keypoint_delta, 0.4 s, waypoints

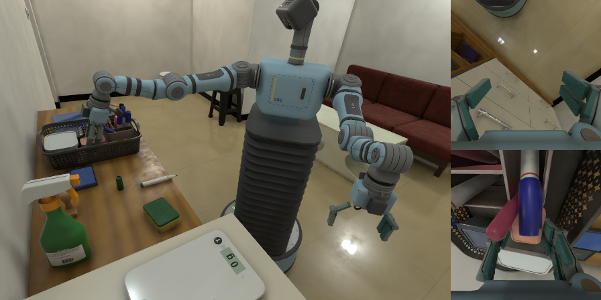R -464 453 781, -36 93 -5, 57 18 -80, 57. L 390 485 449, 0 100 0, 98 0 -22, 120. Camera 1349, 4 51 86, 100 -8 0

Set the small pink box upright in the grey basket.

R503516498494500509511500483 L500500500
